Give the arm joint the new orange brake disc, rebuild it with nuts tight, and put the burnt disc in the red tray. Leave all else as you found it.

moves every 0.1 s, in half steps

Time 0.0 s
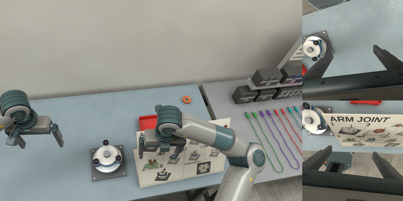C554 R521714336500600500600500508128e595684323 L409713342500600500400500492128e347683298

R500498498 L500498498
R500496498 L500496498
R500488498e498492502 L500488498e502492502
R502476498e500480502 L502476498e502480502
R502464498e500468502 L502462498e502466502
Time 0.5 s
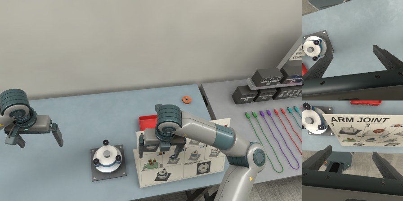C554 R521713336500600500600500508128e595683323 L409712342500600500400500492128e347682298

R502452496e500458502 L502452496e502456504
R500442496e498448502 L500442496e504448504
R500430498e496440502 L500432498e504440504
R500432498e496440502 L500432498e504440504
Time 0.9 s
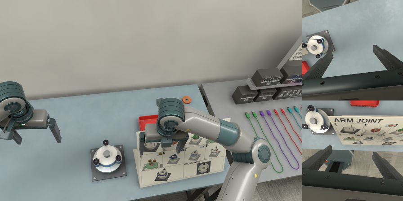C554 R521703336500600500600500508128e595674323 L409702342500600500400500492128e348673298

R500438498e498444502 L502436498e504442504
R500440498e498444502 L502440498e502444504
R500442498e498446502 L502442498e502444502
R500442498e498446500 L500442498e502446502
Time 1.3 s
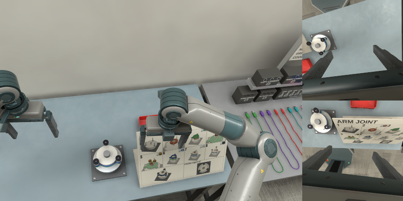C554 R521693336500600500600500508128e595663324 L409693342500600500400500492128e348662298

R500448496e500452500 L500448496e502452502
R502452496e500456502 L500450496e502456502
R502450498e500454502 L502450498e502452504
R502446498e498450502 L502446498e502448504
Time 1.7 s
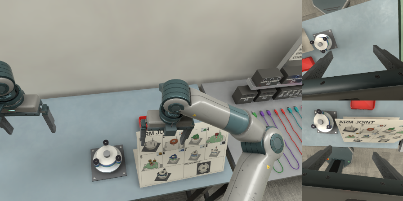C554 R521684336500600500600500508128e595655323 L409683342500600500400500492128e348654298

R500442498e498446502 L502442498e502446504
R500442496e498446502 L500442496e502446502
R500442496e498448502 L500442498e502446502
R500444498e498448502 L500442498e502446502
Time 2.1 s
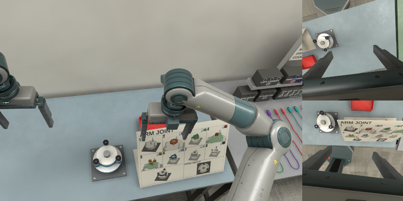C554 R521674336500600500600500508128e595645323 L409673342500600500400500492128e348644298

R500444498e498450502 L502444498e502448504
R500444498e498448502 L502444498e502448504
R502444496e500448502 L502444496e502448502
R502448496e500450502 L500448496e500450502
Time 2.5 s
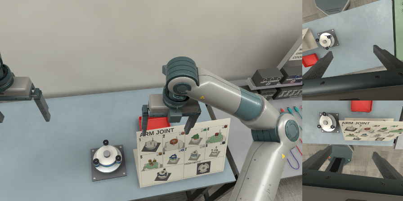C554 R521665336500600500600500508128e595636323 L409664342500600500400500492128e348635298

R502458498e502458502 L500458496e500456502
R500470498e500470502 L500470498e500468502
hold
hold
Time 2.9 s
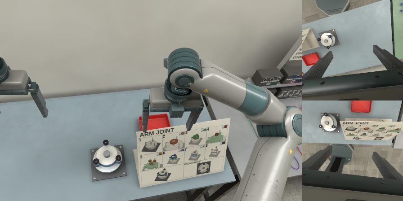C554 R521659336500600500600500508128e595630323 L409658342500600500400500492128e347628298

hold
hold
hold
hold
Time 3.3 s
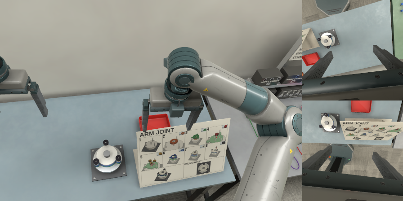C554 R521659336500600500600500508128e595629323 L409658342500600500400500492128e347628298

B502495503
B506485508
B511473513
B516462518
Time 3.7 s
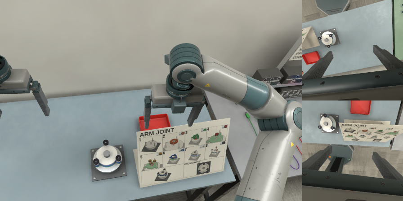C554 R522658339501600500599499510128e599629329 L411658343501600500401501490128e351628298

B520453522
B522447526
B524443528
B525441529
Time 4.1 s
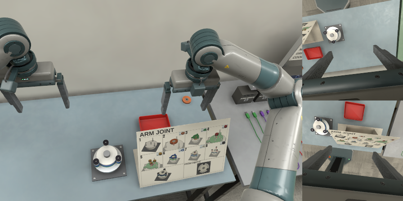C554 R536659354500600500598500517128e611630348 L424658350500600500402500483128e367628299

B525442529
B523446527
B521451524
B517459520
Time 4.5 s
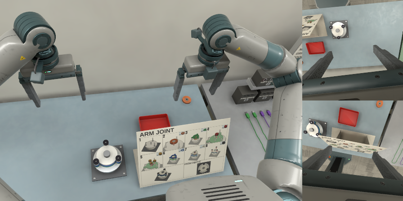C554 R547659370500600500597500525128e622629371 L436658357500600500403500475128e382628302

B513468516
B508479510
B504491505
hold
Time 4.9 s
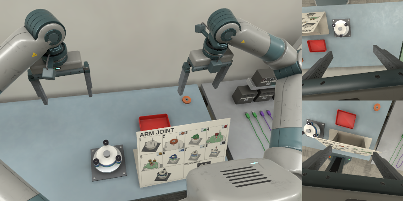C554 R551659377500600500596500529128e626629380 L441658360500600500404500471128e388628303

hold
hold
hold
hold
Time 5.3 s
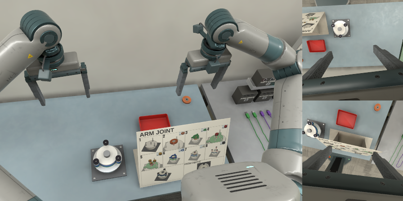C554 R550659376500600500596500529128e625629380 L439658359500600500404500471128e388628303

L508510499500504500472e500494498
L511526498500508500460e497490491
L516556499500516500460e494488487
L524582500500524500460e496490489
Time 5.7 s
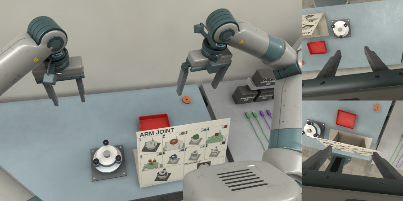C554 R550659376500600500596500529128e626629380 L442664360500600500403500477059e388627301

L534608502500532500470e496512499
L540622505500536500500e500538514
L542628505502538498500e502560523
L542630505500538498500e503572527
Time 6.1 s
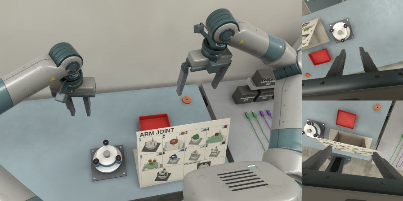C554 R550659376500600500596500529128e626629380 L448685361500600500400500498044e388631303

L542630503500538498500e509572530
L542630503500538500500e513572533
L542630503502540500500e515570531
L542630503502540500500
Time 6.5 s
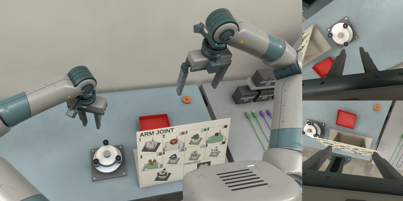C554 R550659376500600500596500529128e625629380 L455708362500600499402500521044e389643308

L542630503502538498500
L542628503502538498500
L540622505502536498500
L536612502500532500500
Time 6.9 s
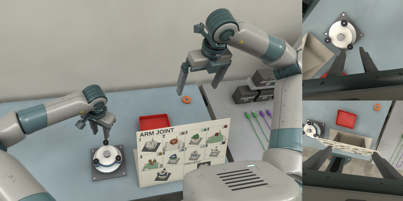C554 R550659376500600500596500529128e625629380 L462730363500600500409500542044e393656312

L528586503500526500500
L520558502502518500500
L510530500
hold
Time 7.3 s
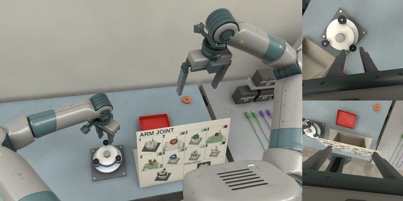C554 R550659376500600500596500529128e625629380 L465740364500600500414500552044e396663315

hold
L500498498500500500500
L500498498
hold
L498506498500504500494
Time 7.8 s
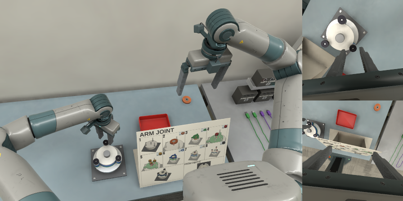C554 R550659376500600500596500529128e625629380 L465741364500600500414500552044e396663315

L496522497500512500500
L495538495500514500500
L497546495
L498538498
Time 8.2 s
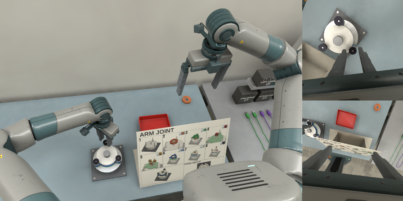C554 R550659376500600500596500529128e626629380 L464746363500600500418500557038e396666314

L500522498
hold
hold
hold
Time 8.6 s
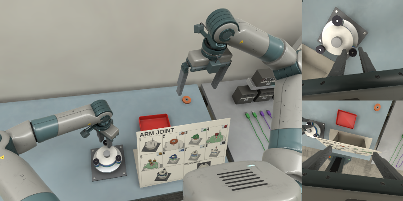C554 R550659376500600500596500529128e625629380 L464749363500600500418500557038e396668314

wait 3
L498496498
hold
hold
L501498496
hold
hold
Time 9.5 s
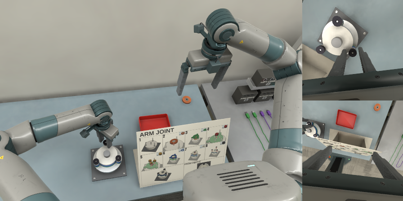C554 R550659376500600500596500529128e625629380 L464749363500600500418500557038e396668314

L500498498500452500462e500502500
L500498498500406500500
L500498498500370500500
L500500498500360500500
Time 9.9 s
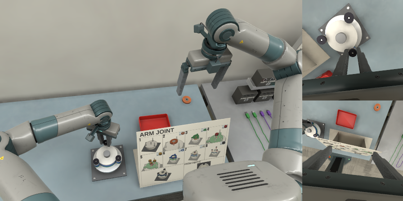C554 R550659376500600500596500529128e626629380 L464749363500600500404500528025e396669314

L500500498500356500500
L500500500500354500500
L500500500500354500500
L498500500500356500500e503520496
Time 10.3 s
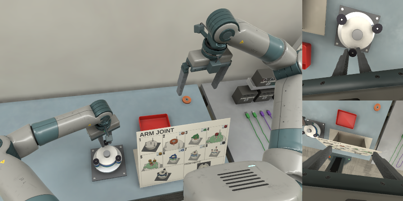C554 R550659376500600500596500529128e626629380 L464749363500600500416500446025e396673313

L498500498500356500500
L498500498500356500500
L498500498500356500500
L498500498500356500500
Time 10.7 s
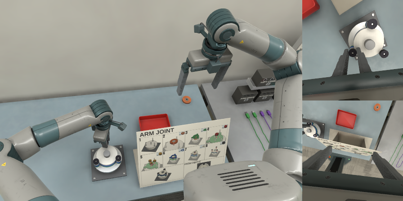C554 R550659377500600500596500529128e626629380 L465749363500600500496500400025e397677312

L498500498500356500500
L499500496500356500500
L499500496500356500500
L499500496500356500500
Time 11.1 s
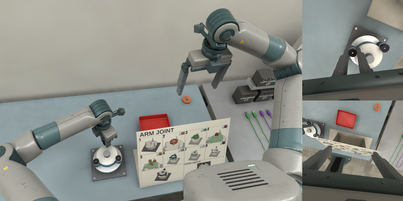C554 R550659377500600500596500529128e626629380 L464749363500600500573500431025e397682311

L499500496500356500500e507526495
L499500496500356500500
L499500494500356500500
L499500494500356500500
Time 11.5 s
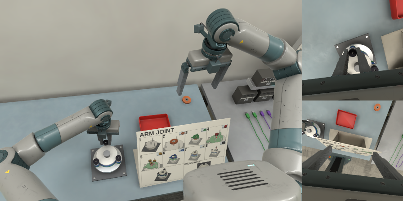C554 R550659376500600500596500529128e625629380 L464749364500600500600500510025e399687309

L501500494500356500500
L501500494498356500500
L501500494500356500500
L501498494500356500500
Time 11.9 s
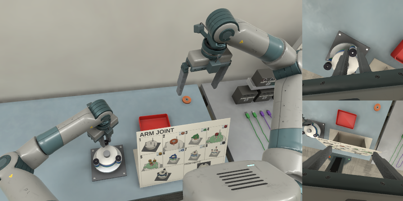C554 R550659376500600500596500529128e625629380 L464749363500600500558500582025e401693308

L501498496500358500500e515532495
L501500496500394500500
L503500496500444500514
L503498496500516500512e486458512
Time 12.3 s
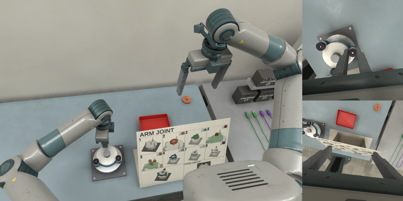C554 R550659376500600500596500529128e625629380 L464749363500600500496500600025e402697307

L503500496500580500500e473426517
L503500496500622498500
L503500496500640500500
L500496500500644500500
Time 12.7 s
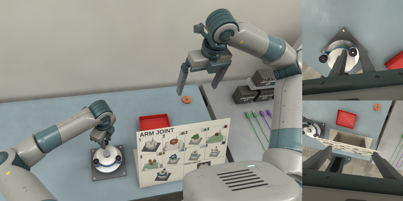C554 R550659376500600500596500529128e625629380 L464749363500600500550500586037e399687309

L500496498500644500500e492464511
L498498498500644500500
L500496498500644498500
L500496498500644498500
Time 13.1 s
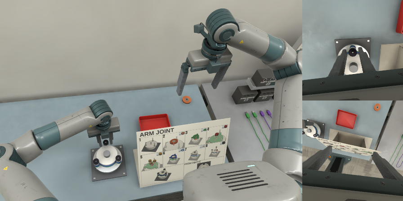C554 R550659376500600500596500529128e625629380 L464749363500600500598500518037e397681311

L500498498500644500500
L500498498500644500500
L500498498500644500500e498470510
L500498498500644500500
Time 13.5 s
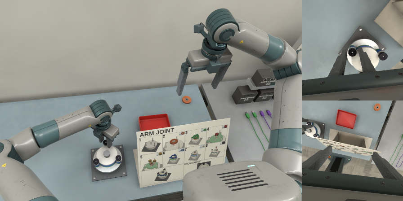C554 R550659376500600500596500529128e625629380 L464749363500600500578500438037e397677312

L500498498500644500500
L500498498500644500500
L500498498500644500500
L500498498500644500500
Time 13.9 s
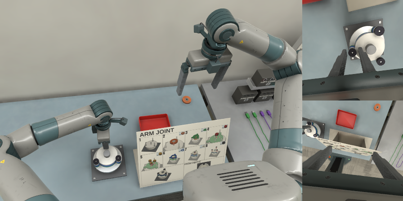C554 R550659376500600500596500529128e625629380 L464749363500600500504500400037e396672313

L500498498500644500500
L500498498498644500500
L500498498498644500500e501476508
L500498498500644500500
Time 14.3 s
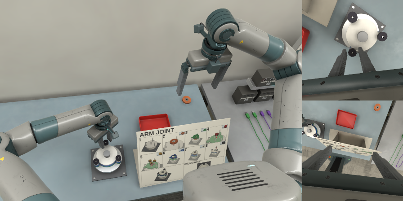C554 R550659376500600500596500529128e626629380 L464749363500600500427500431037e396669314

L500498498500644500500
L500498498500644500500
L500498498500642500500e503476509
L500498498500642500500
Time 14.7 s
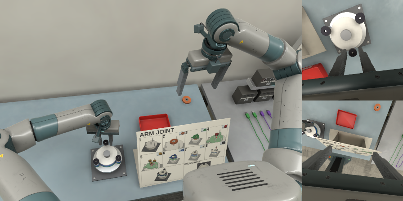C554 R550659376500600500596500529128e626629380 L464749363500600500400500499037e396665315

L500498498500614500500
L500498498500568500500
L500498498500528500500
hold
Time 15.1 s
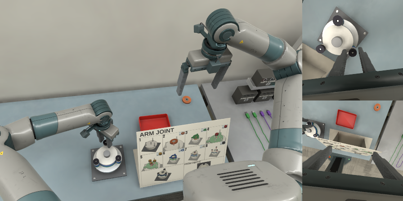C554 R550659376500600500596500529128e626629380 L464749363500600500417500556037e396663316

hold
L500498498
L500498498500490500463
L500498498500448500500
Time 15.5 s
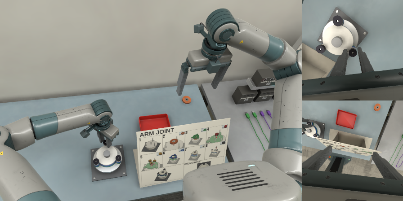C554 R550659376500600500596500529128e626629380 L464749363500600500416500554024e396663316

L500498498500404500500
L500498498500372500500
L500498498500360500500
L500498498500356500500e501520496
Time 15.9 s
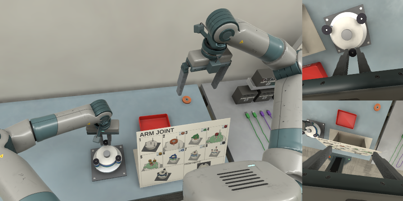C554 R550659376500600500596500529128e626629380 L464749363500600500401500484023e396666315

L500498498500356500500
L500498498500356500500
L498498498500356500500
L498498498500354500500
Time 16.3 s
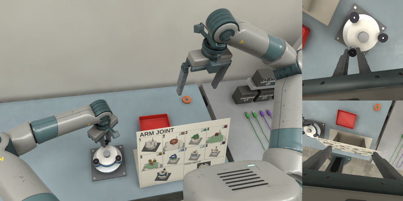C554 R550659376500600500596500529128e626629380 L464749363500600500438500421023e396669314

L498498498500354502500e502518498
L498498498500356500500
L498498498500356500500
L498498498500356500500
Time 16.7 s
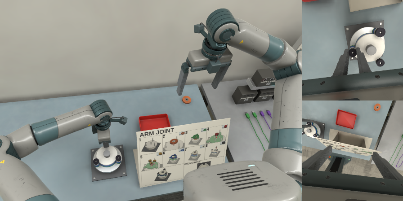C554 R550659377500600500596500529128e626629380 L464749363500600500530500404023e396673313

L499498496498356500500
L499498496498356500500
L499498496498356500500e505522497
L499498496498356500500
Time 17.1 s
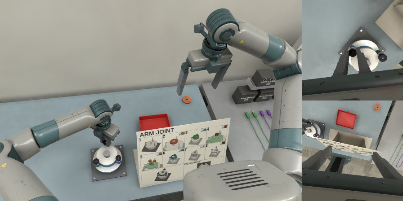C554 R550659377500600500596500529128e626629380 L464749363500600500591500460023e397677312

L499498496498356500500
L499498496500356500500
L501498496500356500500
L501498496500356500500
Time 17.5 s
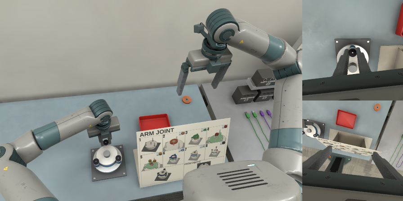C554 R550659377500600500596500529128e625629380 L464749363500600500591500543023e397682311

L501498496500356500500e509528495
L501498496500356500500
L501498496500356500500
L501498496500360500500
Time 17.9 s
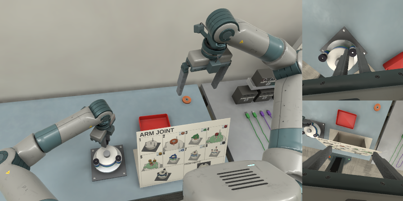C554 R550659376500600500596500529128e626629380 L464748363500600500537500593023e399687309

L501498496500398500500
L501498496500450500514
L501498496500524500500e499488506
L500498498500584500500
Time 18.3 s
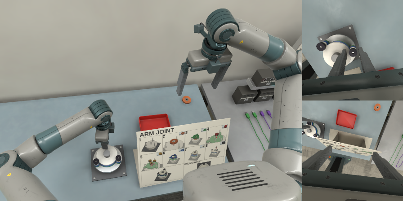C554 R550659376500600500596500529128e626629380 L464748363500600500506500600037e399690309

L500498500500624500500
L500498498500638500500
L500498498500642500500
L500498498500644498500
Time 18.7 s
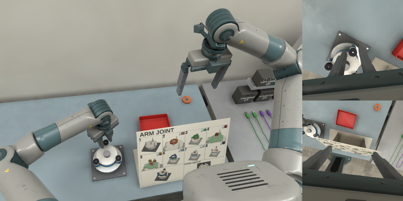C554 R550659376500600500596500529128e625629380 L464749363500600500576500565037e398684310

L500498498500644498500
L500498498500644500500e494468509
L500498498500644500500
L500498498500644500500
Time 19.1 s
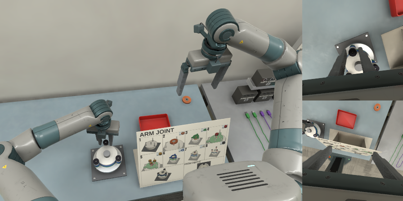C554 R550659376500600500596500529128e625629380 L464749363500600500599500485037e397679311

L500498498500644500500
L500498498500644500500
L500496498500644498500
L501498496500644500500e499472508
